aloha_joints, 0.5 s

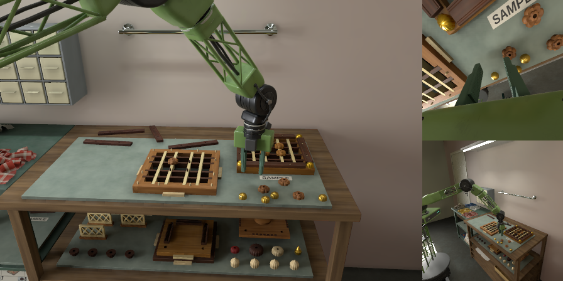R joints 8 66 73 0 41 -34, 1035 -133 68, 0 0 -100, 43 -90 0, 43. Torso joints 816. Base. Camera 274 -727 625, 63 65 -42, 71 -70 -1
[0.136, 1.160, 1.276, 0.004, 0.708, -0.586, 0.42, 0.816, 0.000, 0.000, 0.000]

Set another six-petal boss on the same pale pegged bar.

[0.171, 1.207, 1.202, 0.003, 0.730, -0.581, 0.42, 0.816, 0.000, 0.000, 0.000]
